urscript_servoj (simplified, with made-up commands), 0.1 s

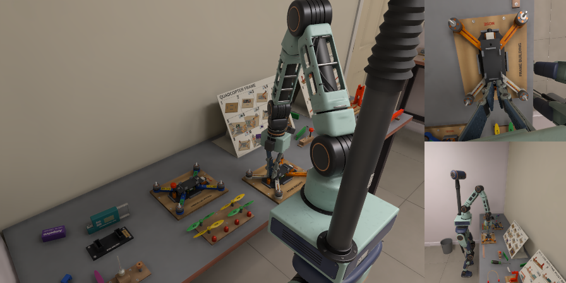R joints 22 32 -4 132 6 17 -131, 344 -150 65, 0 0 -100, -98 -17 0, 8. Torso joints 428. Base. Camera -277 664 833, 66 -54 -53, -64 -77 -1
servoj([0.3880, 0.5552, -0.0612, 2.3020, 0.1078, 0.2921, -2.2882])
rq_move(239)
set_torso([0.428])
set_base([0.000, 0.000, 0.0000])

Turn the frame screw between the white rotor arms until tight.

servoj([0.3104, 0.5649, -0.1461, 2.2881, 0.2651, 0.3088, -1.9860])
rq_move(241)
